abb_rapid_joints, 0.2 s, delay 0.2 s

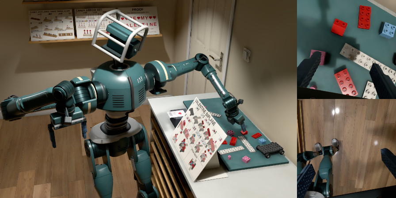R joints 130 80 -98 113 -69 116 -141, 330 -380 417, 0 0 -100, -2 -100 0, 110. L joints 66 100 -98 101 54 -62 106, 275 654 111, 2 49 -87, 100 -5 0, 82. Torso joints 465. Base. Camera 1366 -686 1136, -75 48 -46, 53 85 1
T_ROB_R: MoveAbsJ [130.5,79.6,-97.8,113.4,-69.3,116.0,-140.9], vmax, fine, tool0;
T_ROB_R: g_MoveTo 110.0;
T_ROB_L: MoveAbsJ [66.3,100.4,-98.3,101.2,54.4,-61.8,105.6], vmax, fine, tool0;
T_ROB_L: g_MoveTo 81.7;
Set_torso [464.5];
Set_base [0.0,0.0,0.0];

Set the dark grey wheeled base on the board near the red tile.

T_ROB_L: MoveAbsJ [67.0,84.4,-93.7,81.2,60.4,-61.4,93.5], vmax, fine, tool0;
